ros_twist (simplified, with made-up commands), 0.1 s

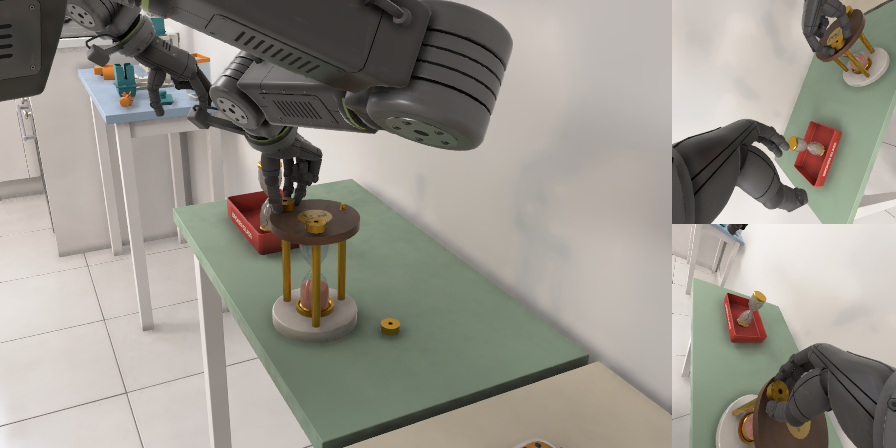R 424 -50 173, 0 0 -100, 94 34 0, 23, tips 13 21 104, 20 56 105, 4 56 105, -9 35 47, -18 35 42. L 437 208 244, 20 24 -95, -77 64 0, 50, tips 13 -7 105, 20 -71 106, 5 -70 105, -8 -34 56, -18 -32 50. Base. Camera -127 -685 533, 65 63 -42, 70 -71 1

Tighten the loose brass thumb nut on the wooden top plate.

right_twist: {linear: {x: 0.006, y: 0.002, z: 0.000}, angular: {x: -0.01, y: 0.01, z: 1.76}}
right_gripper: {position: 0.025}
right_thumb: {thumb_x: 0.000, thumb_y: 0.000, thumb_z: 0.000}
right_index: {index_x: 0.001, index_y: 0.012, index_z: 0.001}
right_middle: {middle_x: 0.000, middle_y: 0.010, middle_z: 0.001}
right_ring: {ring_x: 0.000, ring_y: 0.000, ring_z: 0.000}
right_little: {little_x: 0.000, little_y: 0.000, little_z: 0.000}
left_twist: {linear: {x: 0.000, y: 0.000, z: 0.000}, angular: {x: 0.00, y: 0.00, z: 0.00}}
left_gripper: {position: 0.051}
left_thumb: {thumb_x: 0.000, thumb_y: 0.000, thumb_z: 0.000}
left_index: {index_x: 0.000, index_y: 0.000, index_z: 0.000}
left_middle: {middle_x: 0.000, middle_y: 0.000, middle_z: 0.000}
left_ring: {ring_x: 0.000, ring_y: 0.000, ring_z: 0.000}
left_little: {little_x: 0.000, little_y: 0.000, little_z: 0.000}
cmd_vel: {linear: {x: 0.000, y: 0.000}, angular: {z: 0.00}}
